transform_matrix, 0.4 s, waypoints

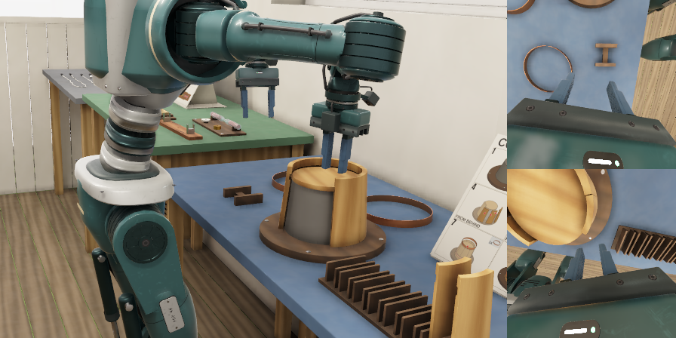R 342 -235 1005, -1 4 -100, 39 -92 -4, 28. L 401 219 1022, -4 -25 -97, -98 22 -1, 61. Base. Camera -355 -1211 1330, 45 85 -28, 89 -45 4
right matrix: 0.919 0.395 -0.013 0.342 0.395 -0.918 0.035 -0.235 0.002 -0.038 -0.999 1.005; gripper: 0.028
left matrix: -0.215 -0.976 -0.045 0.401 -0.944 0.219 -0.248 0.219 0.252 -0.011 -0.968 1.022; gripper: 0.061
base: 0.000 0.000 0.000

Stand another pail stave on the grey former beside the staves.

right matrix: 0.961 0.275 0.009 0.332 0.275 -0.961 -0.012 -0.402 0.005 0.014 -1.000 1.001; gripper: 0.030
left matrix: -0.215 -0.976 -0.044 0.401 -0.944 0.219 -0.247 0.219 0.251 -0.011 -0.968 1.023
